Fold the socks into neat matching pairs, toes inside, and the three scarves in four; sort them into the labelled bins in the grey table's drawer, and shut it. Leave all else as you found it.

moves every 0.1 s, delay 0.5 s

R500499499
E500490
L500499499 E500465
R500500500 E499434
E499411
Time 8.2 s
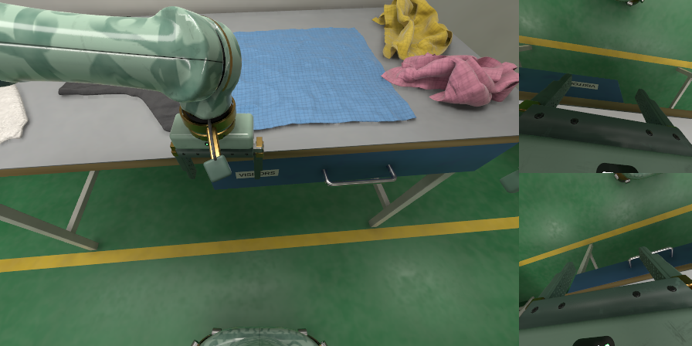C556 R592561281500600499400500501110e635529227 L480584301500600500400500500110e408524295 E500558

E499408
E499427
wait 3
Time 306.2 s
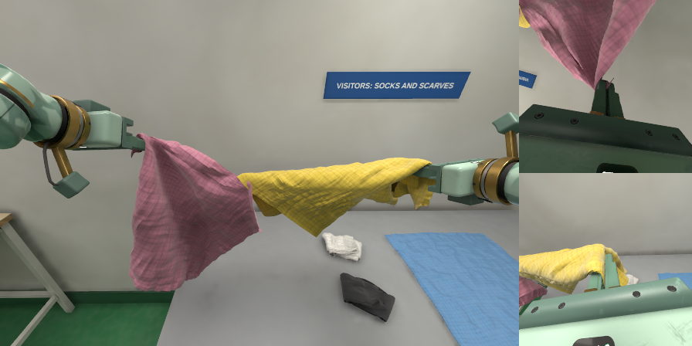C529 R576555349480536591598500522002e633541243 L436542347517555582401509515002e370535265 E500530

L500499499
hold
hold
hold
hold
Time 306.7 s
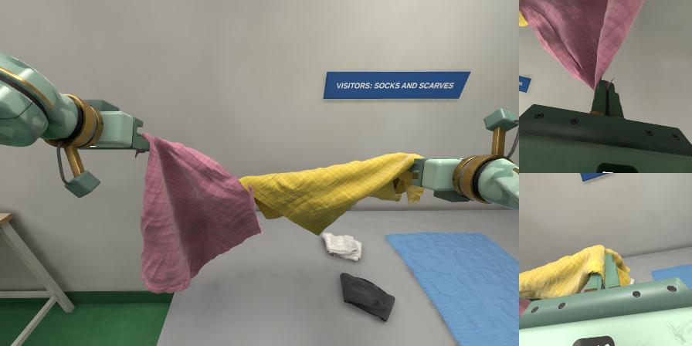C529 R574553349495534594600500506002e631538248 L438542347511557581401505511002e372533268 E500530

hold
hold
hold
hold
hold
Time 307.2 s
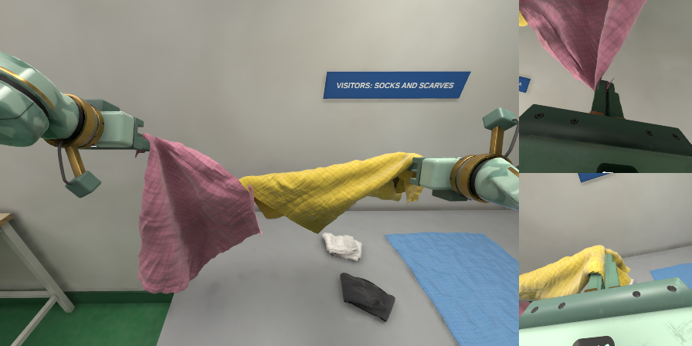C529 R574553349495534594600500505002e631538248 L438542347511557582401505510002e372533268 E500530

hold
hold
hold
hold
R499500499499506517500
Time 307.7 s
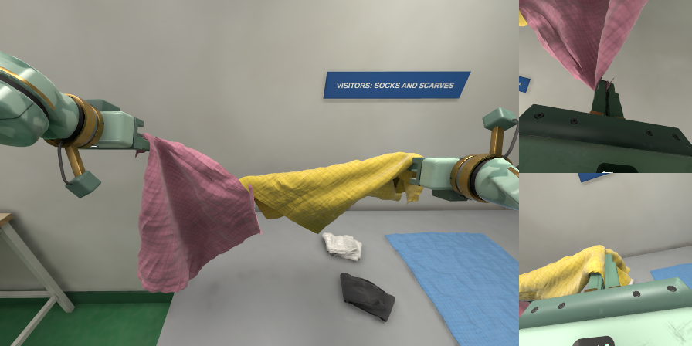C529 R574553349495534594600500505002e631538248 L438542347511557582401505510002e372533268 E500530

R499500499498512534500
R499500500498514540500
R498499500498515540500
R498499499498515540500
R498500499498515540500e499501502
R498499500498514539500
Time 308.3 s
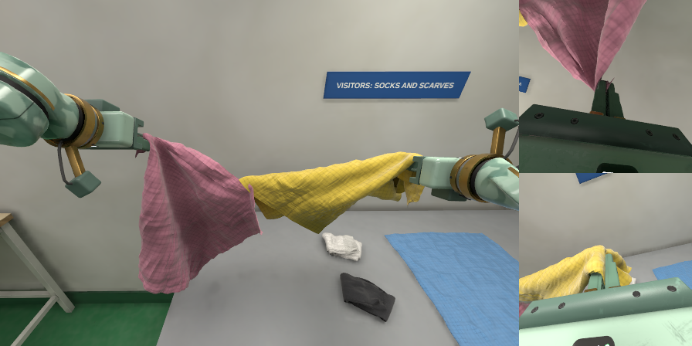C529 R574553349495534594598518499002e631539248 L438542347511557582401505510002e372533268 E500530

R498499500498514538500e499495501 Le500500499
R498500499498512534500
R498499499499510528500e499488498
R499500499498509526500
R499498500498511530500e499494500
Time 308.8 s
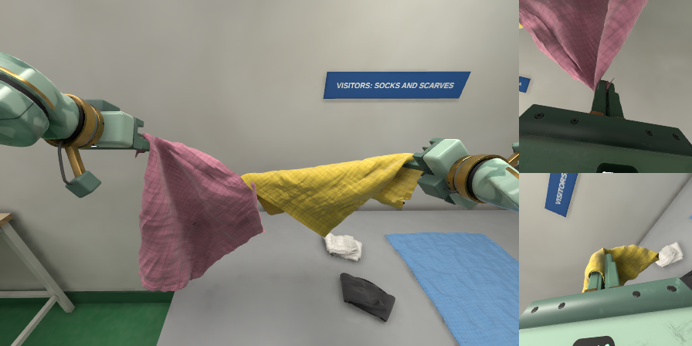C529 R573553349495534594555580474002e631540250 L438542347511557582401505510002e372533268 E500530

R499500500497513535500e499495501
R499499500498509525500
hold
R500499499500501502500
hold
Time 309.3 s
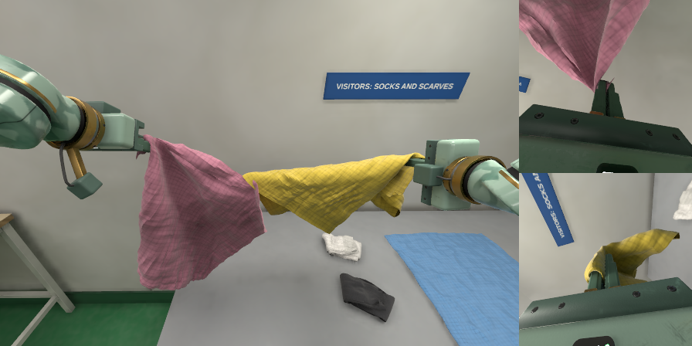C529 R572553349495534594495594466002e631537250 L438543347511557582401505510002e372534268 E500530

hold
hold
R500500499
hold
R502500499 L498499500
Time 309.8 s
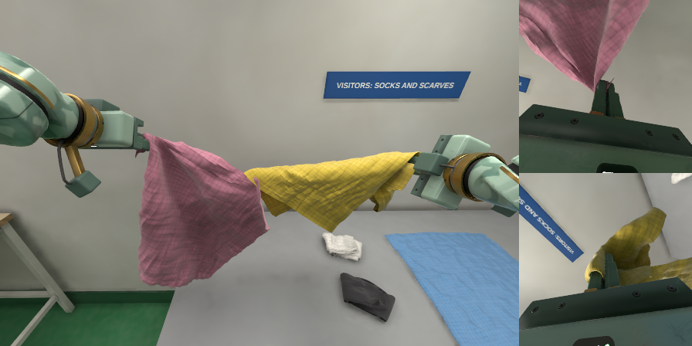C529 R572553349495534594464587466002e630535250 L438542347511557582401505510002e372533268 E500530

R504500500501500500500 L496499500
R505499500 L496500499
R505499499 L496500499
R506499499 L495499500
R506499499 L495499500
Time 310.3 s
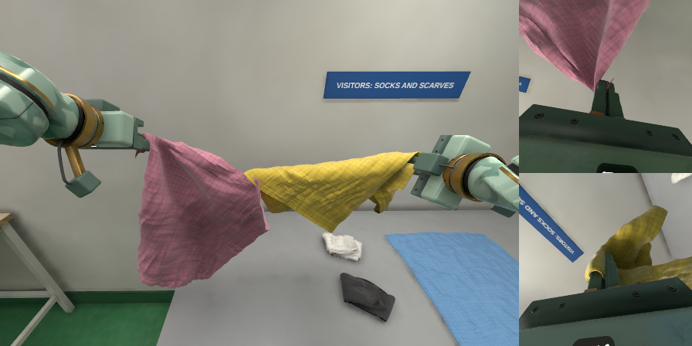C529 R572553349495534594464587466002e630535250 L438542347511557582401505510002e372533268 E500530

R506499499 L496500499
R506498500 L496500499
R506498500 L495500500
R506499499 L495499500
R506499499 L495499500
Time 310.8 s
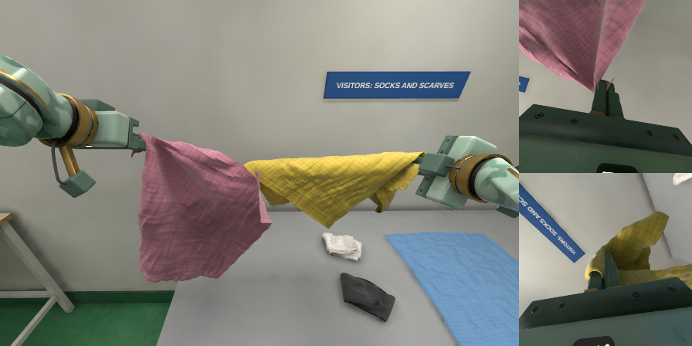C529 R575553349495534594464587467002e631537247 L435542347511557582401505510002e371534266 E500530

R506499499 L495499499
R506499500 L495500499
R506499500 L495499500
R506499499 L494499500
R507499499 L494499500
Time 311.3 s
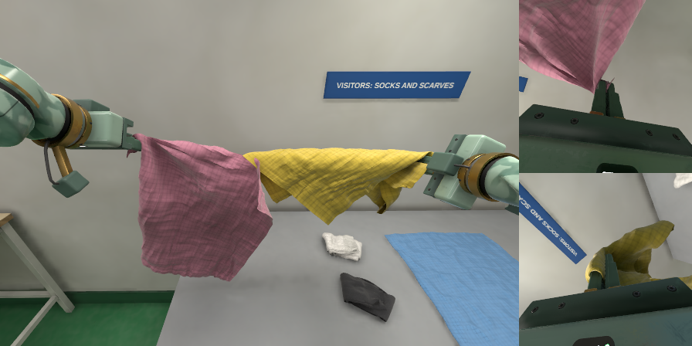C529 R578552349495534594464587467002e632538245 L433542347512557582401505511002e370535265 E500530

R507499499 L494499499
R507499500 L493499500
R508499500 L493499500
R509499500 L493499500
R509499499 L493499500
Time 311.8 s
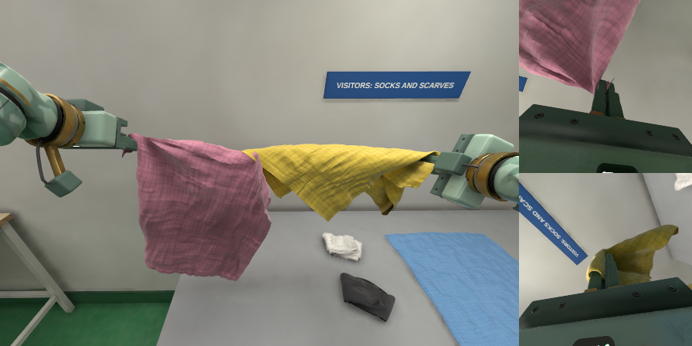C529 R581552349495534594464587467002e633539243 L431542347512557582401505511002e369535263 E500530

R509499499 L492499500
R510499500 L491499500
R510499500 L490499500
R511500500 L490499500
R512500500 L489499500
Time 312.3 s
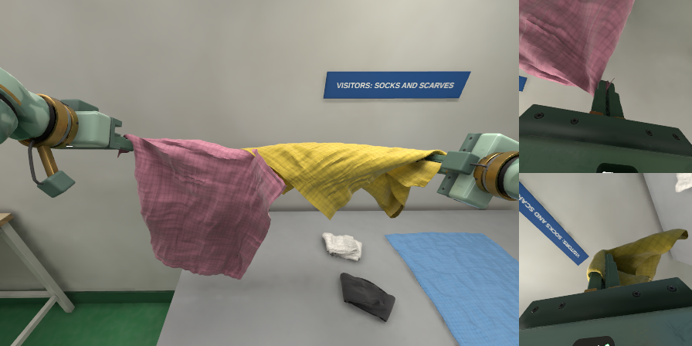C529 R583552349494534594465587466002e633540241 L429542347513557581401505512002e368536262 E500530

R512500500 L489499501
R513499500 L488499501
R514499500 L487499500
R499500499500500500500 L500499499500500500500
R496500499
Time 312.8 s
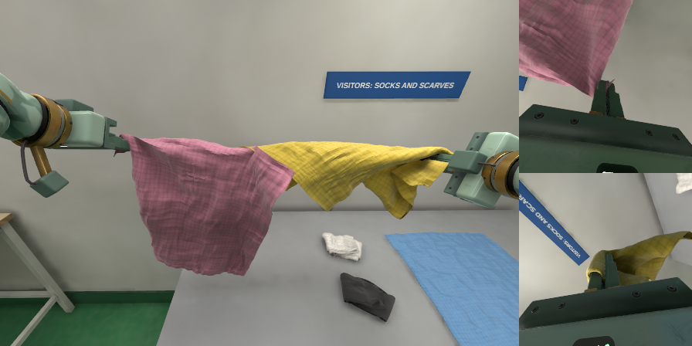C529 R586551349493534594465587466002e634541239 L428542347514557581401506513004e367536260 E500530

hold
hold
L496499500
hold
hold
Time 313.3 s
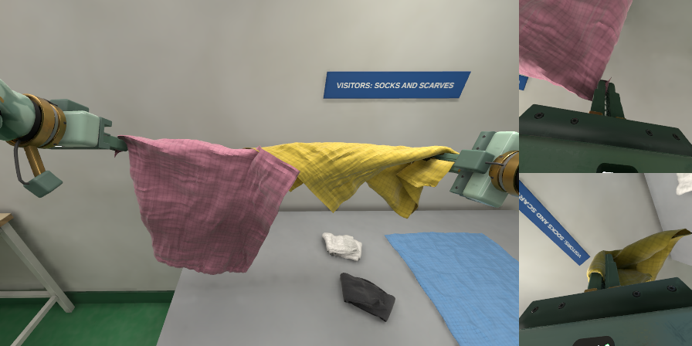C529 R585551348490534594466587465002e634541239 L428542347517557581402507516002e366537260 E500530

hold
hold
hold
hold
hold
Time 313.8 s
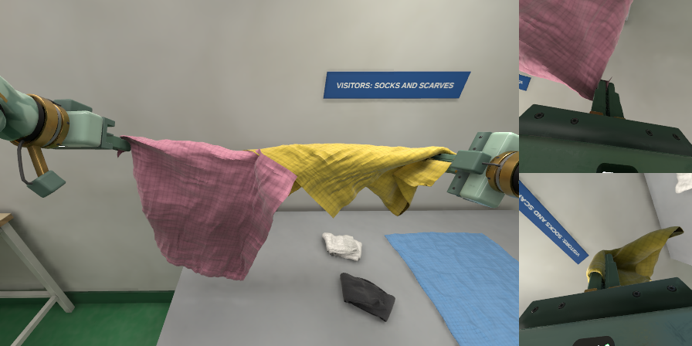C529 R585551348491534594466587465002e634541239 L428542347517557581401507515002e367537260 E500530

hold
hold
hold
hold
hold
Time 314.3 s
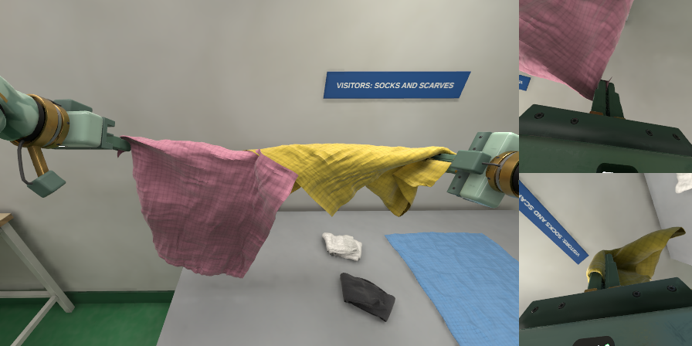C529 R585551348491534594466587465002e634541239 L428542347517557581401507515002e367537260 E500530

hold
hold
hold
hold
hold
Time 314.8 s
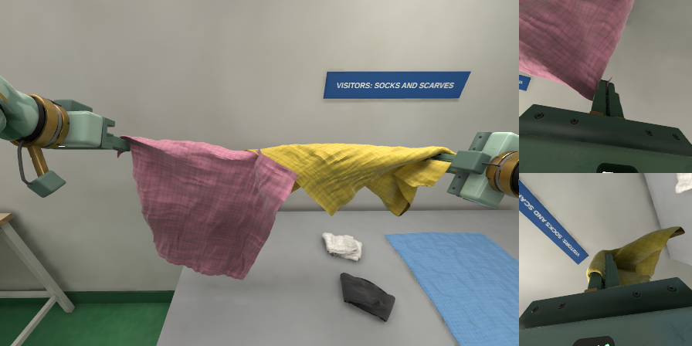C529 R585551348491534594466587465002e634541239 L428542347517557581401507515002e367537260 E500530

hold
hold
hold
hold
hold
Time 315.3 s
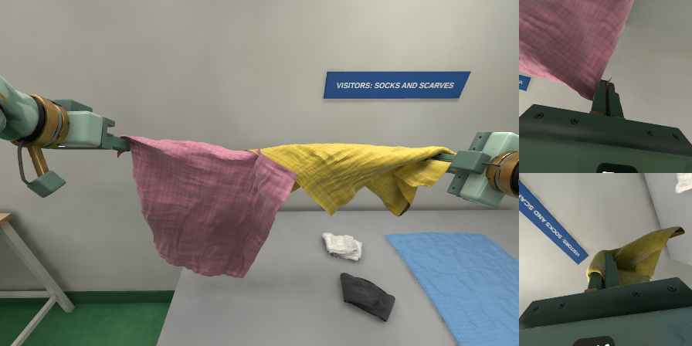C529 R585551348491534594466587465002e634541239 L428542347517557581401507515002e367537260 E500530

hold
hold
hold
hold
hold
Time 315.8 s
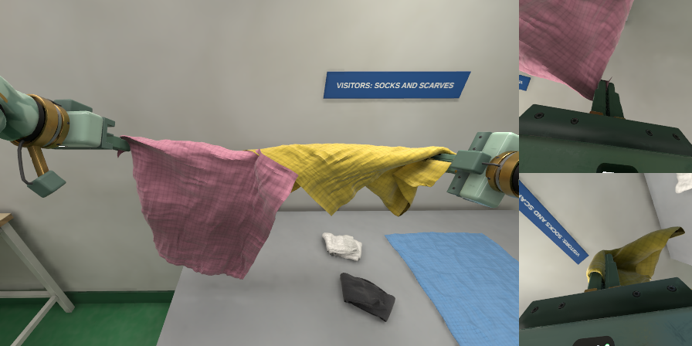C529 R585551348491534594466587465002e634541239 L428542347517557581401507515002e367537260 E500530

hold
R505499500 L495499500
R507499500 L494499500
R509499500 L492499500
R511499500 L491499500
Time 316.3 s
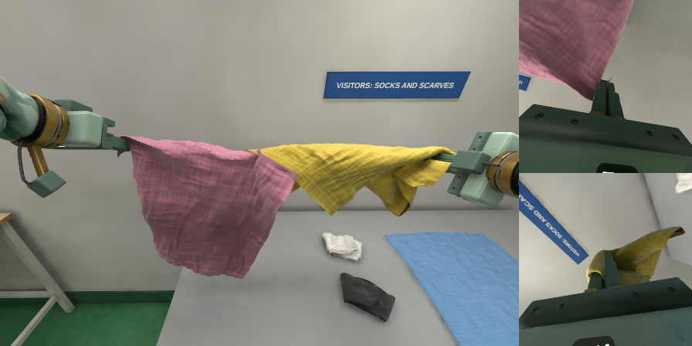C529 R585551348491534594466587465002e634541239 L428542347517557581401507515002e367537260 E500530

R511499500 L490499500
R512499500 L489499500
R513499500 L489499500
R513499500 L488498500
R514499500 L487498501
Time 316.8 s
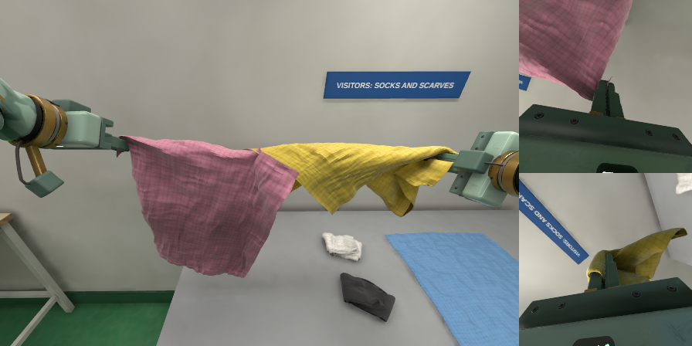C529 R587551349490534594467588465002e634542238 L427542347517557581402507516003e366537259 E500530

R515500500 L487499501
R515500500 L486499501
R516500500 L485499501
R517500500 L484499501
R518500500 L483499501
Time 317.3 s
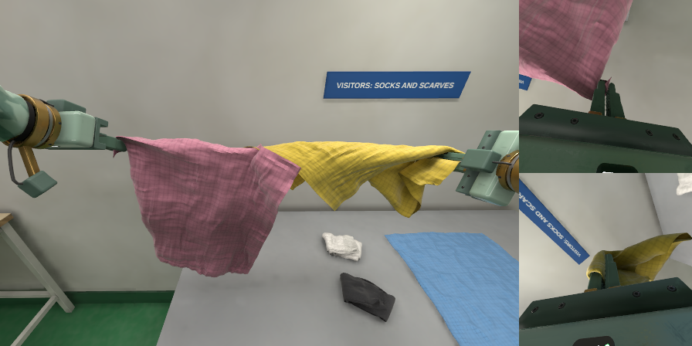C529 R589551349489534594467588465002e634542236 L426542347519557580402508517005e365538258 E500530

R519500500 L482498501
R520500500 L482498501
R519500500 L483499501
hold
L499500499
